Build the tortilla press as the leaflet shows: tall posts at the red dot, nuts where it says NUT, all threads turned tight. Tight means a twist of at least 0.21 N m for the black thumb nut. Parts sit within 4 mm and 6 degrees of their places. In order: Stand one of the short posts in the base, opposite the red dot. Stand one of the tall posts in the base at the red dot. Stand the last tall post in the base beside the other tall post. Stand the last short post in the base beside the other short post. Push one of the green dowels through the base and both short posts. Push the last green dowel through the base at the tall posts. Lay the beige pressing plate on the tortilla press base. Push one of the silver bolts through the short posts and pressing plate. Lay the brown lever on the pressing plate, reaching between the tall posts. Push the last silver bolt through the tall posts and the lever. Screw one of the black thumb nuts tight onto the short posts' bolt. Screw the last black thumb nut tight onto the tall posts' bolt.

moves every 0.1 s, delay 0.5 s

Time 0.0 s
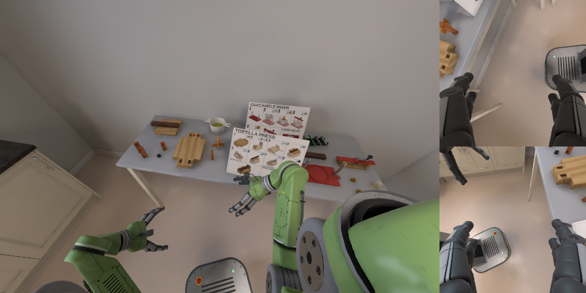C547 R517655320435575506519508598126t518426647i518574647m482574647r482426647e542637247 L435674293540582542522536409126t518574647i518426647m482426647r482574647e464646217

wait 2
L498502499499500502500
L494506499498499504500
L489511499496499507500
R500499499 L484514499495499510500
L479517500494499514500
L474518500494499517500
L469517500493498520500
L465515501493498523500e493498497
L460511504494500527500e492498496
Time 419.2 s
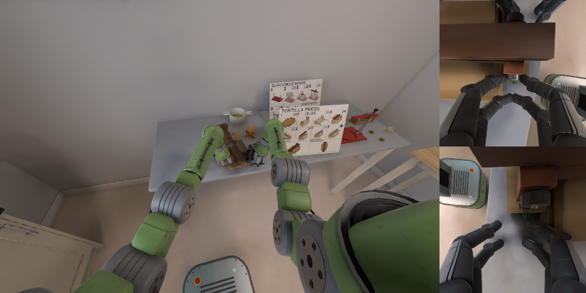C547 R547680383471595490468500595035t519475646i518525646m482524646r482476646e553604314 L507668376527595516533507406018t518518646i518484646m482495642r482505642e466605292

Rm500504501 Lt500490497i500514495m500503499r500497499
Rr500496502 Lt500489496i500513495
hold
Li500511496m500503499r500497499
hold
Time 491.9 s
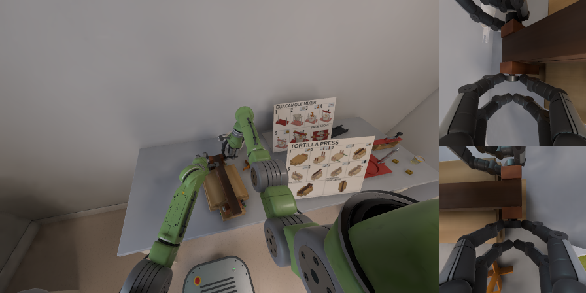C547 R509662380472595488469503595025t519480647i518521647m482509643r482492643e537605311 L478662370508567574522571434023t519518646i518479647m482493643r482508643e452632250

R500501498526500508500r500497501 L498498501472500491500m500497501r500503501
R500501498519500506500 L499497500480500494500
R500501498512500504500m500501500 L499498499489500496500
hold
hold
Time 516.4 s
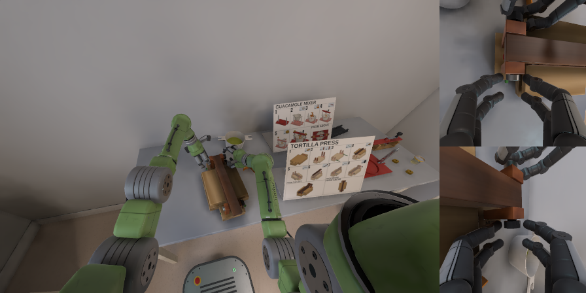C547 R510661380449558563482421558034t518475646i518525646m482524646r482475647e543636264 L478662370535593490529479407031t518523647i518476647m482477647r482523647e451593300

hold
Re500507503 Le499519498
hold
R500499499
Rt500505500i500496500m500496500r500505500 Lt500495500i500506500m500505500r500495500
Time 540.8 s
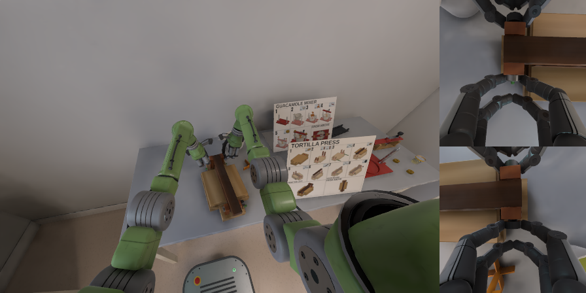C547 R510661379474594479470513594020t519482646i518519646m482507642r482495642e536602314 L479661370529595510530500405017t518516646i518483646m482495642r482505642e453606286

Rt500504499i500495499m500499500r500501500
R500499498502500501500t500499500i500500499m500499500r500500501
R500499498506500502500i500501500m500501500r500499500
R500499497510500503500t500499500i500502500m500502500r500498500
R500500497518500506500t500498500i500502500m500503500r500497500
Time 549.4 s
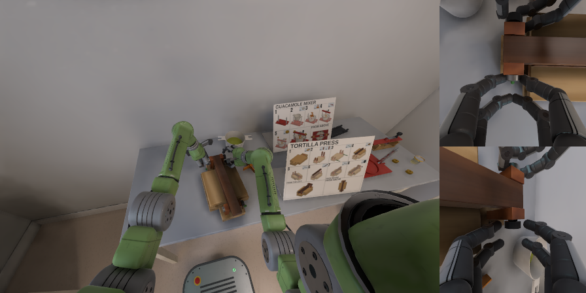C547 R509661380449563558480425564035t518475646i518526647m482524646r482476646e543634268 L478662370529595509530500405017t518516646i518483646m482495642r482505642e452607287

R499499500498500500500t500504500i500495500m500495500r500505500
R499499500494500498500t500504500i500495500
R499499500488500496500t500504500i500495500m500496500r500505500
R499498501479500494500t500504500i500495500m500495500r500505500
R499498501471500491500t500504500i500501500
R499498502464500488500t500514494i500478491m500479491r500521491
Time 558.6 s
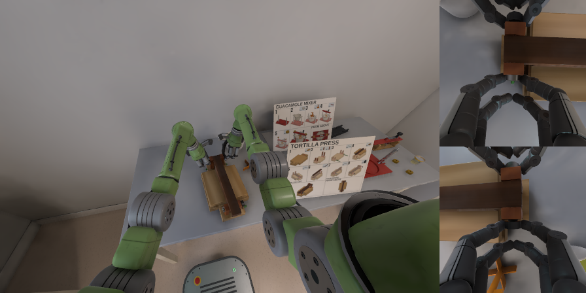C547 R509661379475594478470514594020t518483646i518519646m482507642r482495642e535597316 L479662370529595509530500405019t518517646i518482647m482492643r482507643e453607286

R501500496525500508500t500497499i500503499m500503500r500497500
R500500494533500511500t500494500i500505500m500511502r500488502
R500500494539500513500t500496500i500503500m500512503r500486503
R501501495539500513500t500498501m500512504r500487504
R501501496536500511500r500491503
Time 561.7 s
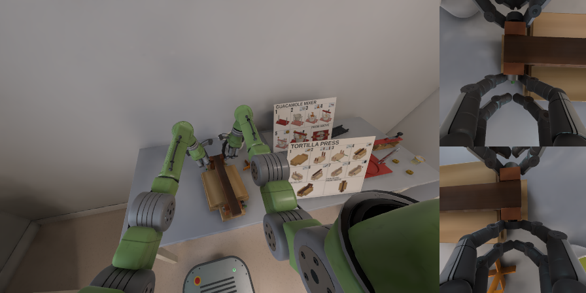C547 R509661379474594479471513595020t518483647i518519646m482507642r482496642e536597315 L479662370529595509530500405019t518517647i518483647m482492643r482508643e453607286

R500499499505500502500i500501500m500500499r500500499 Li499511496m500499500
R500499498509500503500t500499500m500501500r500499500 Lt500494498i499512495m500501499r500499499
R500499496517500505500t500499500i500502500m500502500r500498500 Li499512495
R501500496525500508500t500497500i500503500m500503500r500497500 Li499513495m500502499r500498499
R501501495533500511500t500494499i500506500m500511502r500487502 Lt500492497i499513495r500498499
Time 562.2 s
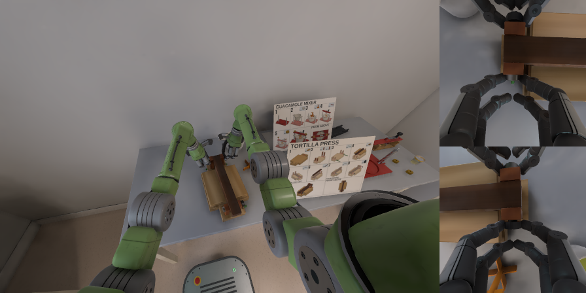C547 R509661379475594479471514595022t518482647i518520646m482508643r482494643e535596315 L479662370529595509530500405019t518517646i518482647m482491644r482509644e453607286

R501501495539500512500t500496500i500504500m500512503r500485503 Li499514495m500503499r500497499
R501501494540500512500t500498500i500502500m500512503r500486503
R500500495537500511500 Li499514495r500499500
R500501497529500509500m500504501r500495501 Lt500491497i499516494m500502499r500498499
R500502498522500507500m500502501 Lt500490496i499518492m500504498r500496498
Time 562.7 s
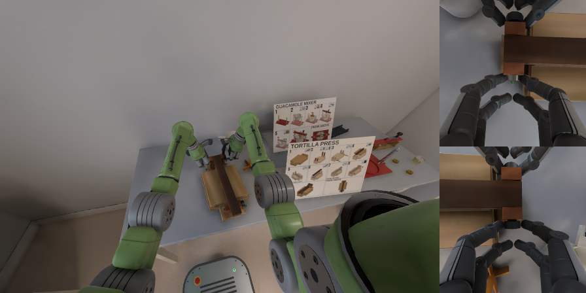C547 R509661379465594507471482594028t518478647i518522647m482510643r482492643e538607301 L479662370529595509530500405019t518517646i518483647m482492643r482508643e453607286

R501501499514501505500 Li499517493
Rm500501500 Li499517493m500503499r500497499
Li499517493m500503499r500497499
hold
hold
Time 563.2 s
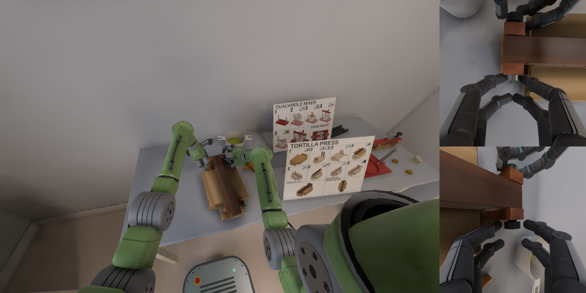C547 R509661380450565557480427565034t518475647i518525647m482524646r482476646e543627268 L478662370529595509530500405018t518517646i518483647m482493643r482507643e452607287

hold
R499500498500499499500t500505500i500496500m500497500r500502501
R499500499498499498500t500506500i500495500m500495500r500504501
R499500499494499497500t500506499i500495500r500504500
R499499500488500496500t500505500i500495500m500495500r500506500
R499498501480500494500t500501500i500499500m500499500r500502500
R499498501472500492500t500514495i500480493m500482493r500520493
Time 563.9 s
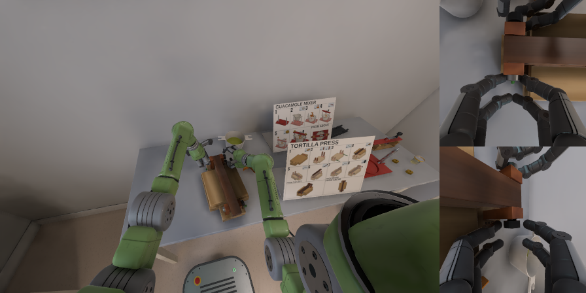C547 R509661380448558563483421559034t518475647i518525647m482525646r482475646e543630263 L478662370529595509530500405018t518517646i518483647m482493642r482506643e452607287

R499498502467500490500t500526487i500464481m500466482r500535481
R499498502465500489500t500529484i500460477m500464478r500536478
R499497502466500489500t500524488i500466483m500482490r500518490
R499497501468500489500t500519491i500473488m500488494r500512494
R500497501472500491500t500516493i500478491m500493497r500507497
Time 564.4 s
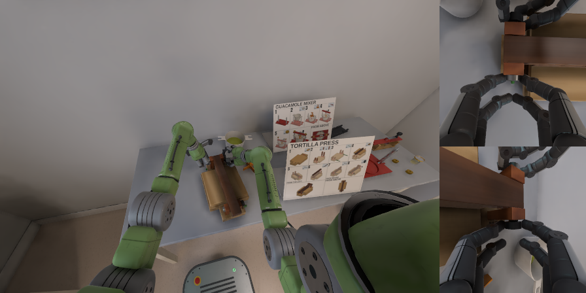C547 R509662380452571551477433571024t518481647i518521647m482519646r482481647e543626271 L478662370529595509530500405018t518517646i518483647m482493642r482506643e452607287

R500498500478500493500t501515494i500480493m500494498r500505498
R500498499485500495500t501514494i500481493m500495498r500504498
Ri500482493m500496498e496502518 Lt500489496i499518492m500505498r500496498
R500498498t500513494i500483494m500497498r500503498e498511507
R500498498500500500500t500513495i500484495m500497499 Li499519492r500495498
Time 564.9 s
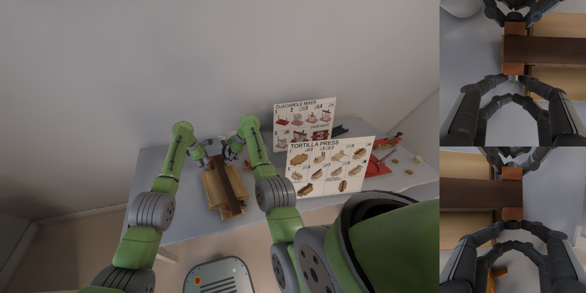C547 R509662379469595495470495595020t518483646i518519646m482506641r482495641e537601308 L479662370529595509530500405018t518517646i518483647m482493642r482506643e453607287

Rr500503499 Li499519492m500505498
Rt500514494i500482493m500496498r500504498 Lt501488496i499520492r500494498
Rt500509497i500489497m500497499r500503499 Li499520491m500506497r500494497
R500498498501500500500t500502500i500498500m500499500r500501500
R500498498503500501500t500499500i500501500m500501500r500499500
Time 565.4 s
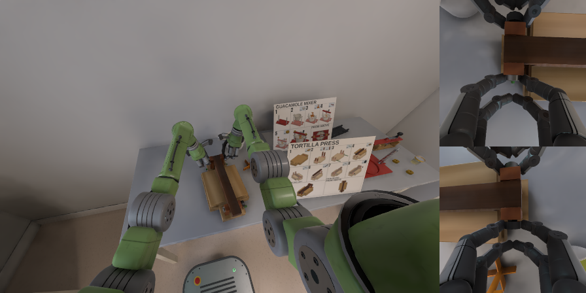C547 R509662379474594478470514594021t519482647i518519646m482506642r482494642e535596315 L479662369529595509530500405018t518517646i518483647m482494642r482506642e453607286

R500499498508500503500t500499500i500502500m500502500r500498500 Lt500487495i499521491m500507497r500493497
R500500497514500505500t500498499i500502500m500503500r500498500 Li499522490m500508496
R500500496523500507500t500498499i500503500m500503500r500497500 Li499521491m500507497
R501500495530500509500t500495499i500505500m500510502r500490502 Li499521491
R501500494536500511500t500496500i500503500m500512503r500488503
R501501495538500512500m500512503r500488503 Lt500488496i499520492m500506498r500495498
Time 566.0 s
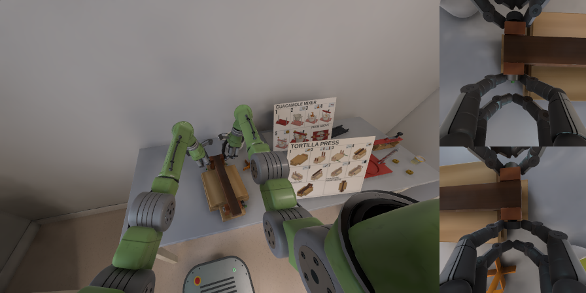C547 R509661379473595481470510595024t518480647i518521646m482507642r482493642e536599312 L479662370529595509530500405018t519517646i518483647m482494642r482506642e453607286

R500501496537500512500m500509503r500491503
R500501497533500510500 Lt500489496i499519492m500505498
R500502497525500508500r500497501 Lt500491496i499517493m500503498r500497498
R501502498517500505500 Lt500492497i499515494m500501499r500499499
R500501499509500503500m500501500r500499500 Lt500493497i499514494
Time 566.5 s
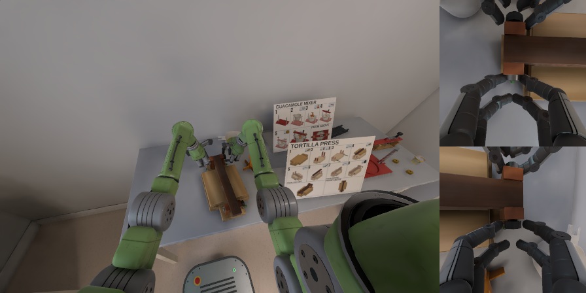C547 R509662379461589522472466590033t518476646i518525646m482515643r482485644e540615289 L478662370529595509530500405018t519516646i518483647m482494642r482506642e452607287

Lt500491497i499516494
Lt500489496i499519492m500505498r500494498
Lt500487495i499521491m500508497r500492497
Rt500504500i500497500m500497500r500503500 Li499521491
R500499499499501500500t500505500i500496500m500496500r500505500 Lt500486495i499522491
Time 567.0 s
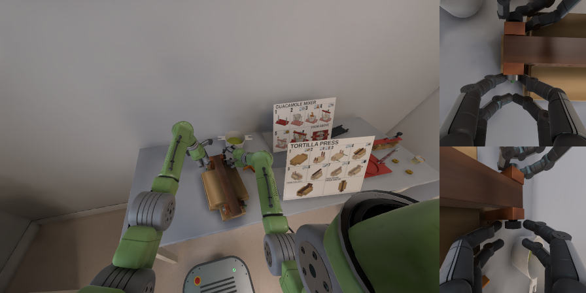C547 R509661380448560561480422559034t518475647i518525646m482524646r482476646e543630264 L478662370529595509530500405018t518517647i518483647m482493643r482507643e452607287

R500498499496501499500t500505500i500496500m500496500 Lt500487495i499520491m500506497r500494497
R500498500492500498500t500505500i500496500m500496500r500505500 Lt500488496i499519493m500505498r500495498
R500498500487500496500t500504500i500496500m500496500r500504500 Lt500489496i499518493m500504498r500496498
R499498501478500493500t500502500 Li499517494m500503499r500497499
R498498501471500491500t500516493i500477491m500478491r500522491 Lt500491497i499516494m500502499r500498499
R499498502467500489500t500528485i500461478m500463479r500537478 Li499515494m500501500r500499500
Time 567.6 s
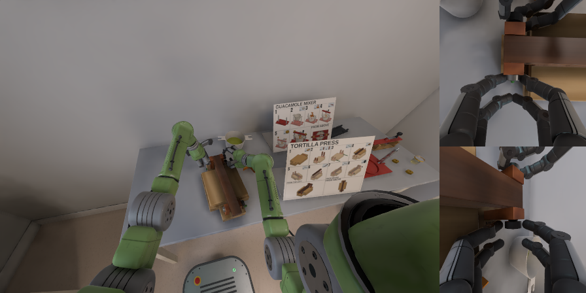C547 R509661380448559562481421559029t518478647i518523646m482523646r482477646e543630263 L478662370529595509530500405018t518517647i518483647m482494643r482506643e452607287

R499498502465500489500t500530484i500461477m500466479r500534478 Lt500492497i499514495
R500496501467500489500t501527487i500465482m500479488r500521488 Li499513495m500500501r500500501
R500495500469500490500t501523490i500472488m500484493r500516493e488459563 Lt501493497i499512495m500499500
R500495500473500491500t501520492i500476491m500487495r500513495 Li499511496r500501500
R500495500479499493500t500518492i500478492m500489495r500511495 Lt500493498i499511496m500499500
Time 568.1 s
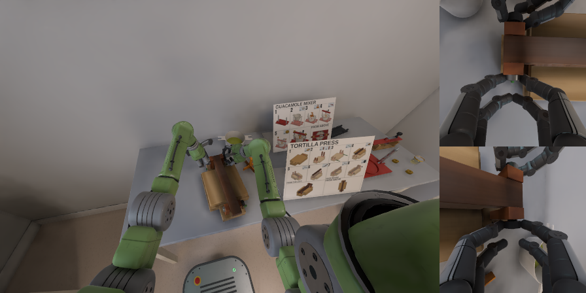C547 R509662380455579541476445580023t518481647i518520646m482515645r482486645e542622278 L478662370529595510530500405018t518517647i518483647m482494643r482506643e452607287

R499495500487500496500t500516494i500482494m500493497r500507497 Lt500492498i499512496m500501500r500500499
Rt500512495i500487496m500498499r500502499 Lt500489496i499516494m500504498r500496498
R500495499499500500500t500510497i500491498m500501501r500499501 Li499517493m500505498r500495498
Rt500508497i500493498m500504501r500496501 Lt500490497i499516494m500503499r500497499
Rt500507498i500495499m500505502r500495502 Lt500492497i499515494m500501499r500499499
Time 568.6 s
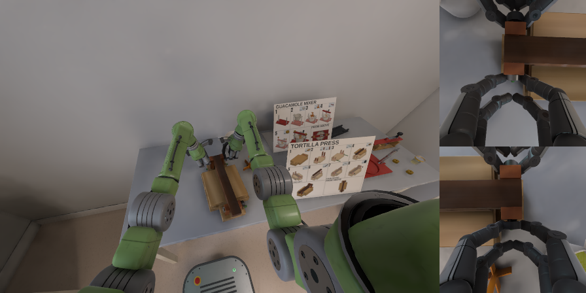C547 R509662379471595489471502596019t518482647i518517645m482506642r482495642e537602308 L479662370529595509530500405018t519517647i518483647m482492644r482507644e453607286

Rt500506498i500496499m500506502r500495502 Li499514495m500501500r500499500
Rt501505498m500505502r500495502 Lt500493497i499513495m500499500r500500501
Ri500498499 Lt500493498r500501501
R499497498501500500500t500502499i500499500m500500499r500499500 Li499512495
R499497498502500501500t499500500i500499500m500498499r500502499 Li499512496
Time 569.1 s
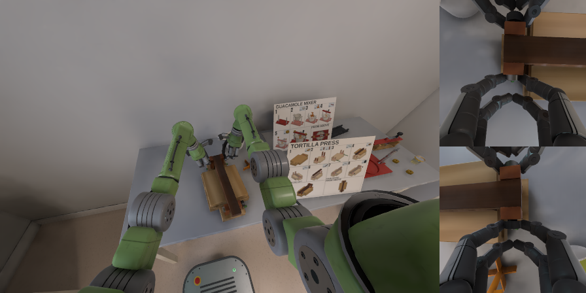C547 R510662379475594478470514594021t518481648i518518646m482508643r482493643e535596316 L479662370529595509530500405018t518517647i518483647m482493643r482506643e452607286

R499498498505500502500t499499500i500501500m500499499r500502499 Lt500494498i499512496m500499501r500501500
R500499497509500503500t500499500m500501500r500500499 Lt500495498i499511496m500498501r500502500
R500500496517500505500t500498500i500502500m500502500r500498500 Li499510496m500497501
R501500496526500508500t500497499i500504499m500504500r500496500 Lt500496499i499509497r500503501
R501501494533500511500t500495499i500507499m500509501r500490501 Lt500494498i499511496m500499500r500501500
